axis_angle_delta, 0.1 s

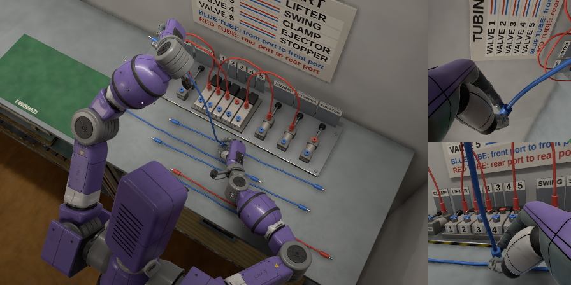R 603 48 39, 26 70 -66, 94 -5 33, 2, tips 16 34 125, 16 58 126, 6 45 63, -11 43 55. L 589 234 516, 0 77 -64, -100 0 0, 1, tips 14 -37 124, 16 -59 127, 7 -46 62, -11 -43 56. Base. Camera 16 -322 1482, 36 25 -90, 52 -86 -3

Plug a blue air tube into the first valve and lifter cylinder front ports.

right position: -0.1 0.2 1.5; rotation: 0.14 0.58 -0.80 2.5; gripper: 0.0; thumb: 0.2 1.3 -0.4; index: 0.2 -1.3 -0.5; middle: 0.0 0.0 0.0; ring: 0.0 0.0 0.0
left position: 0.4 3.5 -2.0; rotation: -0.93 -0.22 0.29 3.5; gripper: 0.0; thumb: 0.3 -1.3 -0.4; index: 0.1 1.3 -0.4; middle: 0.0 0.0 0.0; ring: 0.0 0.0 0.0
base: 0.0 0.0 0.0
